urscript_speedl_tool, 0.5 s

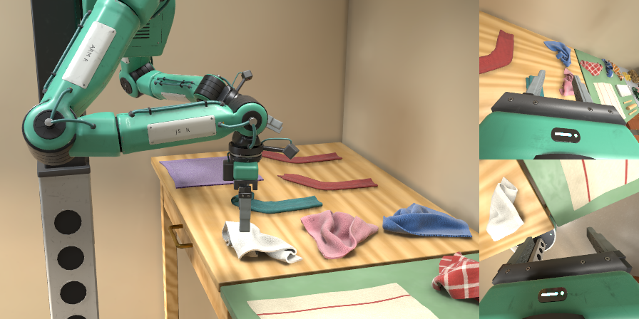R 10 536 1339, -2 100 0, 1 0 -100, 110. L 102 480 1836, 88 42 -24, -5 -41 -91, 56. Base. Camera 846, 0 30 95, 100 0 0

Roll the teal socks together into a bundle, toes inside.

speedl(in_tool([0.000, 0.000, 0.000, 0.00, 0.00, 0.00]), a=5) # right
rq_move(0) # right
speedl(in_tool([0.034, 0.018, -0.012, -0.07, 0.46, 1.28]), a=5) # left
rq_move(124) # left
set_base([0.000, 0.000, 0.000])
